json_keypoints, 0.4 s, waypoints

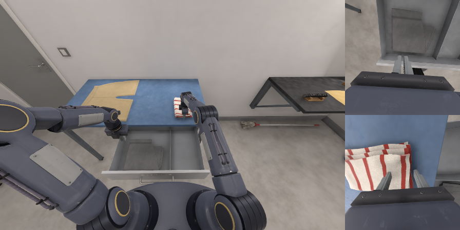R 715 -102 228, 19 0 -98, -98 0 -19, 62. L 411 299 336, 0 0 -100, 0 -100 0, 6. Base. Camera 53 1 960, 66 -1 -75, -1 -100 0
{"right": {"points": [692.5, -101.9, 345.8, 755.6, -102.0, 235.8, 675.0, -102.3, 220.2]}, "left": {"points": [411.0, 299.0, 456.5, 410.8, 285.4, 336.5, 410.9, 311.9, 336.4]}, "base": [0.0, 0.0, 0.000]}

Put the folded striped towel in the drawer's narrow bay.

{"right": {"points": [692.9, -101.4, 331.4, 756.0, -101.4, 221.4, 675.5, -101.7, 205.8]}, "left": {"points": [411.0, 299.1, 456.5, 410.8, 284.6, 336.5, 410.9, 312.9, 336.4]}}
